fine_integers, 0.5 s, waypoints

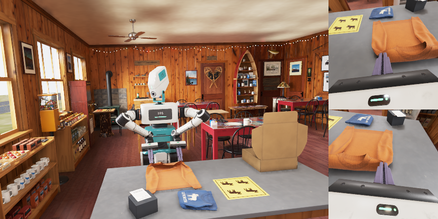R 408 -112 59, 78 0 -62, -3 -100 -4, 3. L 409 116 59, 79 0 -62, 3 -100 4, 4. Base. Camera 1981 -195 672, -98 12 -13, 13 99 -4
40797,-11156,5942,-28073,754,-13592,350,40921,11646,5880,28010,698,13604,357,0,0,0

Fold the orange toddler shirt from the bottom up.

38474,-11188,6681,-28726,798,-12152,4350,38599,11710,6625,28735,729,12104,4357,-46,0,0
